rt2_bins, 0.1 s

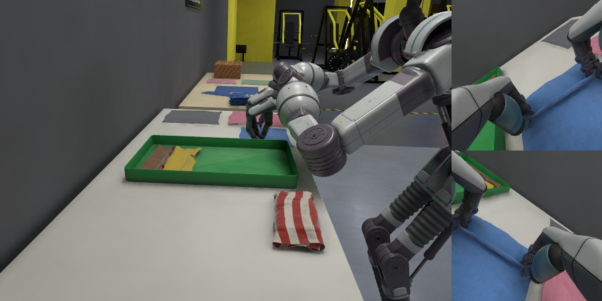R 617 -291 32, -1 1 -100, 100 7 -1, 0, tips 21 48 154, 31 65 156, 6 62 154. L 611 -89 31, -1 -1 -100, -100 0 1, 0, tips 22 -45 154, 32 -63 155, 6 -61 154. Base. Camera 639 1406 465, 7 -95 -32, -100 -8 2

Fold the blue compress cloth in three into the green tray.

0 127 127 133 128 128 128 254 128 128 128 128 128 128 128 128 128 127 128 132 128 128 128 255 128 128 128 128 128 128 128 128 128 128 128 128
